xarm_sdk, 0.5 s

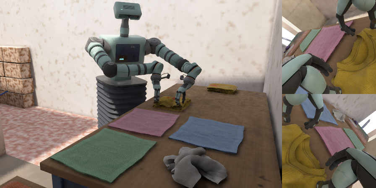R 498 8 846, 0 0 -100, 82 -58 -1, 37, tips 13 15 104, 18 64 105, 3 64 105. L 615 93 847, 0 0 -100, -32 95 0, 37, tips 12 -15 105, 18 -64 106, 3 -64 105. Base. Camera 1597 -713 1214, -85 47 -25, 48 88 1
right.set_servo_cartesian([497.7, 8.4, 846.3, -179.6, -0.1, 54.8])
right.set_gripper_position(391)
right.move_thumb(12.5, 14.7, 104.4)
right.move_index(18.0, 64.3, 105.0)
right.move_middle(3.4, 64.5, 104.9)
left.set_servo_cartesian([614.7, 93.0, 847.2, -179.7, -0.1, -161.3])
left.set_gripper_position(385)
left.move_thumb(12.4, -15.1, 104.6)
left.move_index(17.9, -64.2, 105.6)
left.move_middle(3.5, -64.2, 105.4)
base.move(0.0, 0.0, 0.0)

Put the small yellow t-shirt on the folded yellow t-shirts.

right.set_servo_cartesian([497.0, 6.5, 845.6, -179.6, 0.0, 54.8])
right.set_gripper_position(390)
right.move_thumb(12.7, 14.9, 104.5)
right.move_index(18.0, 64.4, 105.0)
left.set_servo_cartesian([614.7, 91.1, 846.5, -179.8, -0.1, -161.3])
left.move_thumb(12.6, -14.8, 104.6)
left.move_index(17.9, -64.3, 105.5)
left.move_middle(3.5, -64.6, 105.3)
base.move(-0.1, 0.0, 0.0)
